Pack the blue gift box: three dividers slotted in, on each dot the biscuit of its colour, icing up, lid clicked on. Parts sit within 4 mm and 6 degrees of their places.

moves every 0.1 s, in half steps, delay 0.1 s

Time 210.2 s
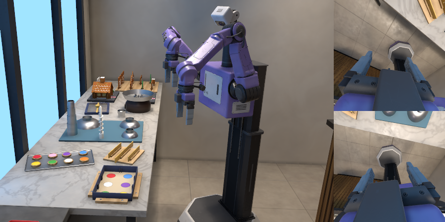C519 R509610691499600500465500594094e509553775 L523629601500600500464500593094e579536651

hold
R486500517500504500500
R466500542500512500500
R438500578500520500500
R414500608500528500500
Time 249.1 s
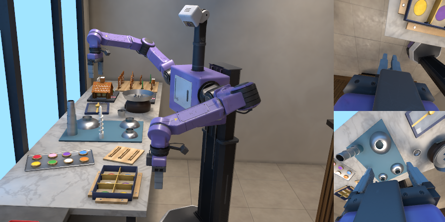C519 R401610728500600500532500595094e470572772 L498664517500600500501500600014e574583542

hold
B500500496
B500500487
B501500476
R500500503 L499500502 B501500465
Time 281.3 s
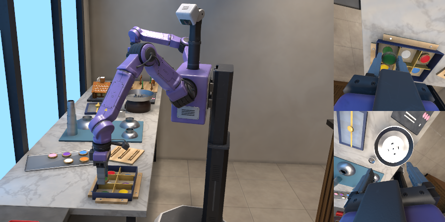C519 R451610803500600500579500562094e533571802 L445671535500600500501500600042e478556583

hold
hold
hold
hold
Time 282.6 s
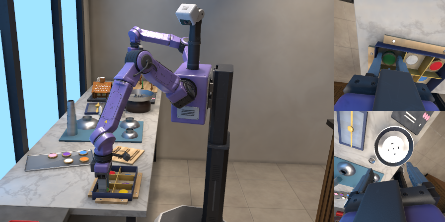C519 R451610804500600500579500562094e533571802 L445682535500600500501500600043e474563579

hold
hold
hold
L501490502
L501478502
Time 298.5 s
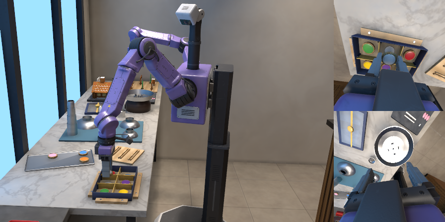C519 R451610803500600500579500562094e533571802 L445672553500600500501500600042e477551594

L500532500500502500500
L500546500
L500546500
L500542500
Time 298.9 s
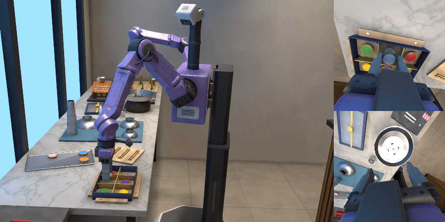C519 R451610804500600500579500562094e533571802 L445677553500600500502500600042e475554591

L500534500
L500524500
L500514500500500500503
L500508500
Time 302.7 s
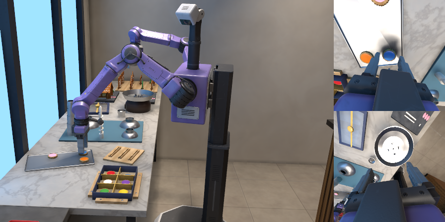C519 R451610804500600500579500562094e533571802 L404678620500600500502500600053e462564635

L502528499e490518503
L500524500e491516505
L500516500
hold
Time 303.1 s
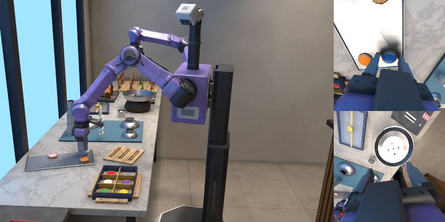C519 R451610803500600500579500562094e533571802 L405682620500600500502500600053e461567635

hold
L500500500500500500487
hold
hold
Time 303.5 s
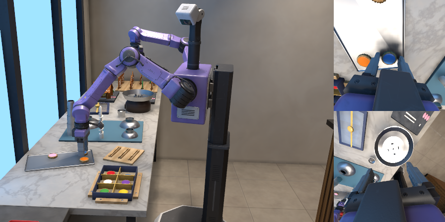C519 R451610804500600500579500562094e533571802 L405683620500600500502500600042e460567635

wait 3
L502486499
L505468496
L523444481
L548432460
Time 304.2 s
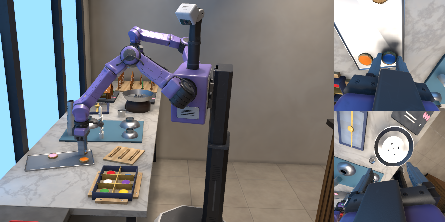C519 R451610804500600500579500562094e533571802 L405679620500600500502500600042e462564635

L578444435
L602466416
L615488404e543444449
L620498400e540452441
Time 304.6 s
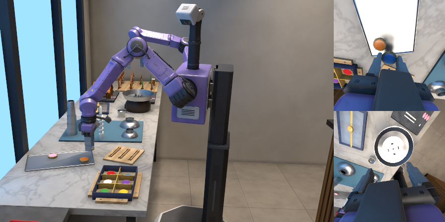C519 R451610804500600500579500562094e533571802 L417672610499600500502500600042e468555631

L622500399e538458437
L622500399e539462428
L623502398e541466424
L623502398e541472421
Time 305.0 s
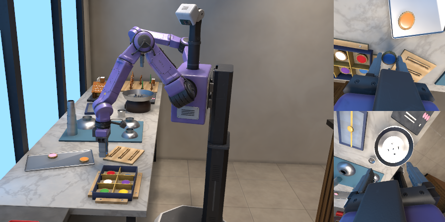C519 R451610804500600500579500562094e533571802 L439671591499600500502500600042e477546617

L622502399e544476422
L617502403e547480425
L601502418e541488437
L580502436e533492452
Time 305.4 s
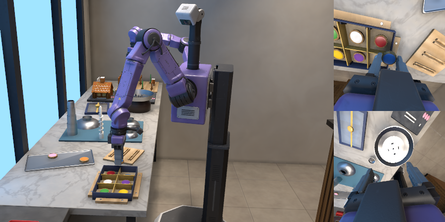C519 R451610803500600500579500562094e533571802 L458672576499600501502499600042e485542604

L549500459e518496472
Le507498489
hold
L502500499
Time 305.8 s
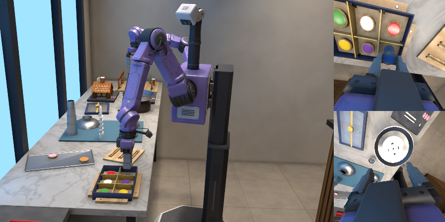C519 R451610803500600500579500562094e533571802 L464672571500600500502500600042e487542600

hold
hold
hold
L500516500
L500532500
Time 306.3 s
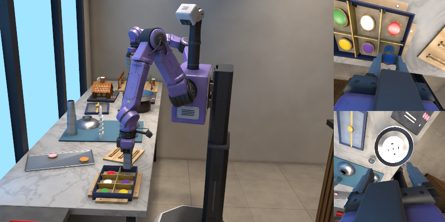C519 R451610804500600500579500562094e533571802 L464672571500600500502500600042e487542601

L500544500
L499546498
L500540497
L500534500
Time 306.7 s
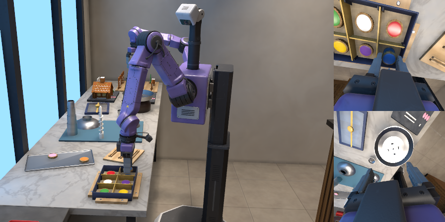C519 R451610803500600500579500562094e533571802 L464678571500600500502500600042e483546595

L501524502
L501516502500500500503
L500508500
hold
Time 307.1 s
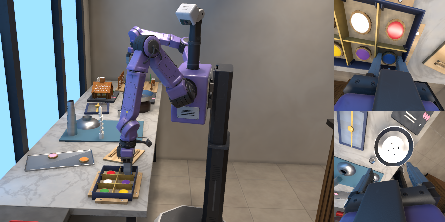C519 R451610804500600500579500562094e533571802 L464683571500600500502500600045e481548592

hold
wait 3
L500490500
L500480500
L500466500
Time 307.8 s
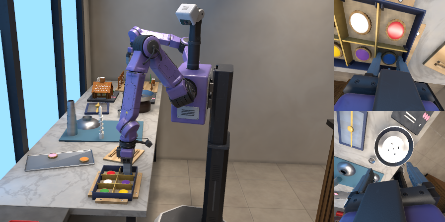C519 R451610803500600500579500562094e533571802 L464682570500600500502500600045e481548593

L501456502
L500444500
L496436501
L472424507500504500500
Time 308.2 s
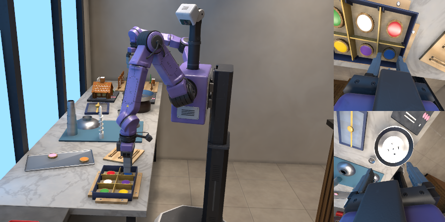C519 R451610804500600500579500562094e533571802 L464675571500600500502500600045e484544597

L443414519500510500500e525472578
L411406530500516500500e516480585
L390402540500520500500e508488579
L378402544500520500500e503494563
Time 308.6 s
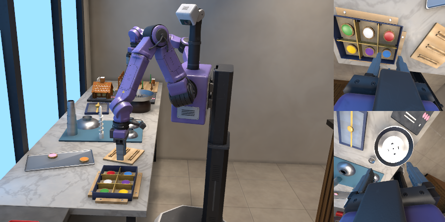C519 R451610804500600500579500562094e533571802 L452659574500600500509500600045e490539612

L375402544503520500500e498500548
L374404542503520500500e491504533
L374404542503520500500
L374402542500522500500
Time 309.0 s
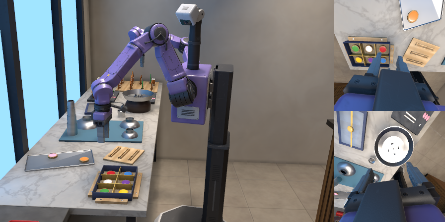C519 R451610804500600500579500562094e533571802 L435645581500600500519500598045e489539619

L380406543500520500500
L397418536500518500500
L419438528501514502500
L450462515
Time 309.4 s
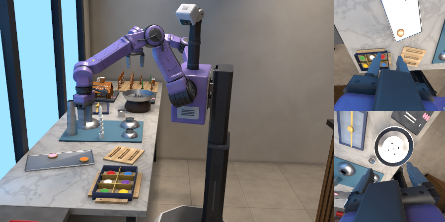C519 R451610804500600500579500562094e533571802 L414629588501600500530500595045e484541620

L477482506
hold
hold
hold
B500500503
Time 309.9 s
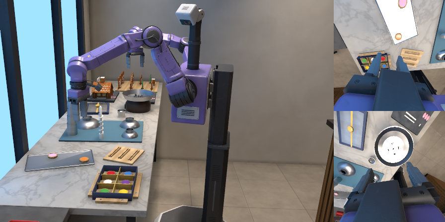C519 R451610804500600500579500562094e533571802 L411626589500600500532500595045e483542619

B499500511
B499500525
R500498497 B498500539
R499498496 L501502494 B497500552
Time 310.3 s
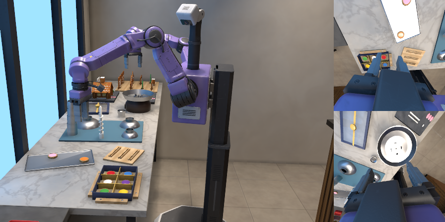C519 R446610800500600500576500565094e530571802 L415626583500600500528500596045e485542618

R496498495 L501502494 B496500562
B496500570
B496500577
R499500498 L502500499 B495500581
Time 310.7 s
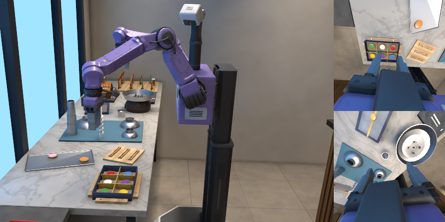C519 R424610776500600500561500579094e504571794 L438627558500600500508500600045e501542605

B495500584
B495500583
B496500580
B496500575
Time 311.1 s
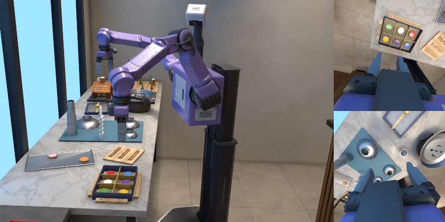C519 R406610744500600500542500591094e480571781 L470627535500600500485500599045e520542596

B496500568
R500500502 B496500558
B497500547
R502500504 L500498502 B498500534
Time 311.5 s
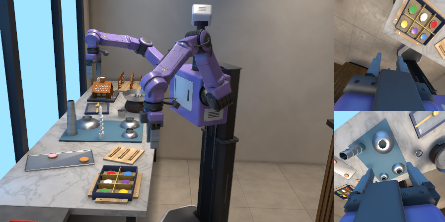C519 R398610719500600500526500597094e464571768 L496627524499600500469499595045e535542592

L498498502 B499500521
L496498502
R500500506 L494498502
R500500504 L496500502
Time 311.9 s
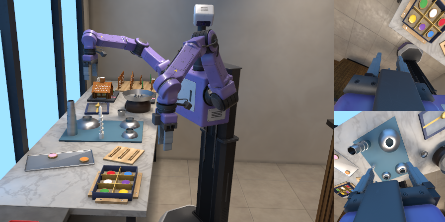C519 R397610713500600500522500598094e461571765 L502626522499600500465499594045e539542591

hold
hold
hold
hold
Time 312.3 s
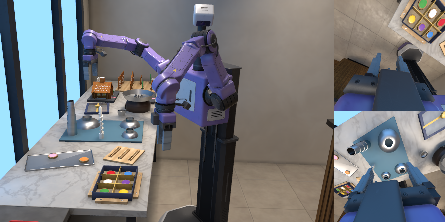C519 R397610714500600500522500597094e461571765 L501627522500600500465500594045e538542592

hold
E498500
E484500
E460500
E429500
E398500
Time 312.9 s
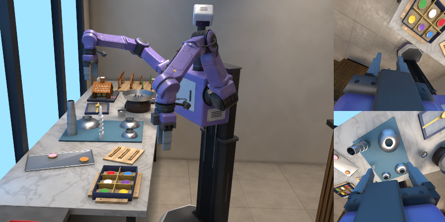C519 R397610714500600500522500597094e461571765 L501627522500600500465500594045e538542592

E371500
E348500
E333500
E324500
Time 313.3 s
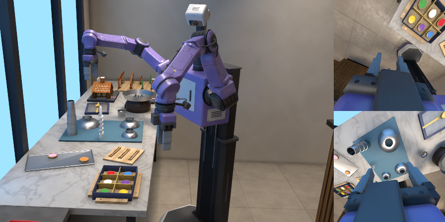C519 R397610714500600500522500597094e461571765 L501627522500600500465500594045e538542592

E324500
E332500
E347500
E369500
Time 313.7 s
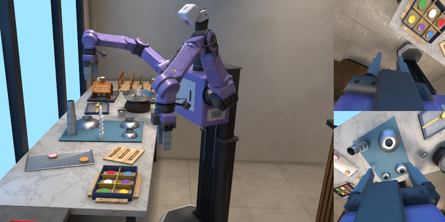C519 R397610714500600500522500597094e461571765 L501627522500600500465500594045e538542592

E397500
E430500
hold
hold
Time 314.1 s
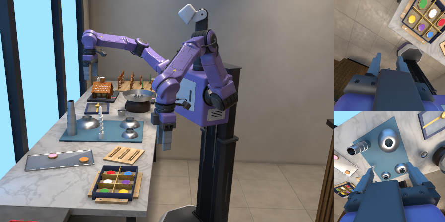C519 R397610714500600500522500597094e461571765 L501627522500600500465500594045e538542592

hold
hold
hold
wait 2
R492514520500518500461
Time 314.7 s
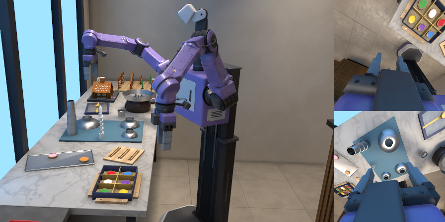C519 R397610714500600500522500597094e461571765 L501627522500600500465500594045e538542592

R482530541500538500500
R470550570500564500500
R462564590500582500500
R458572601500592500500
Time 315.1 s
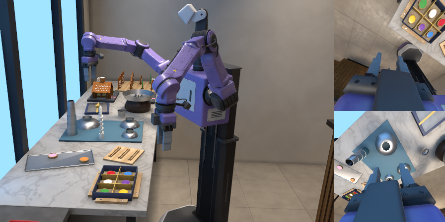C519 R393616723500600500549500587055e462576769 L501627522500600500465500594045e538542591

R456576603500596500500
R458576603500598500500
R461576604502598500500
R465576605502598500500
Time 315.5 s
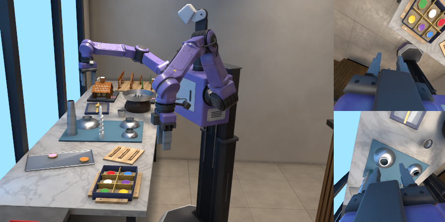C519 R387627737500600499584500555055e462583772 L501627522500600500465500594045e538542591

R469574607502596500500
R476574607500596500500
R482572608500596502500
R490572610502598502500
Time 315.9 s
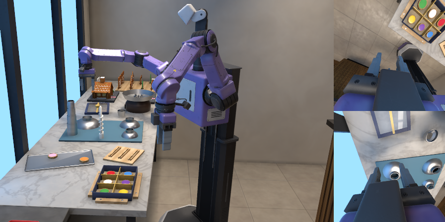C519 R381641757500600499600500496055e463592776 L501627522500600500465500594045e538542591

R497572611502598502500
R503572614502598500500
R509570612500596500500
R514570614500596500500
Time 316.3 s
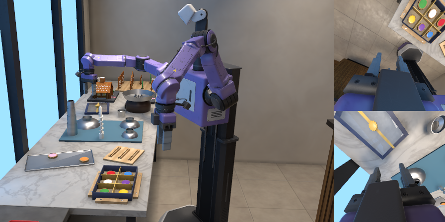C519 R381653775500600500583500444055e465599779 L501627522500600500465500594045e538542591

R516570615502596500500
R515574611502598500500
R514574605502594500500
R512568587502582502500
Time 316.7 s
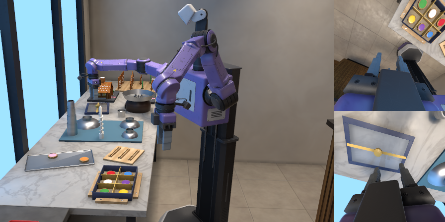C519 R383663792500600499547499412055e466602780 L501626522500600500465500594045e538542591

R508554566502562502500
R504534538502538502500
hold
hold
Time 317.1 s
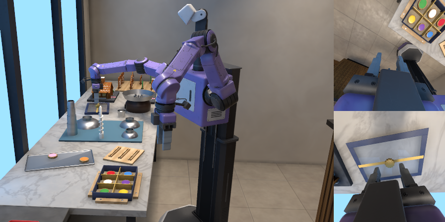C519 R385672802500600500514500401055e464602778 L501626522500600500465500594045e538542592

hold
hold
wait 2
R505516497498500500493
R509534496
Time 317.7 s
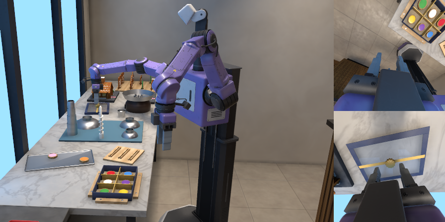C519 R385672802500600500514500401050e464602778 L501627522500600500465500594045e538542592

R509544496
R505542497500500500500
R502534500
R500524500
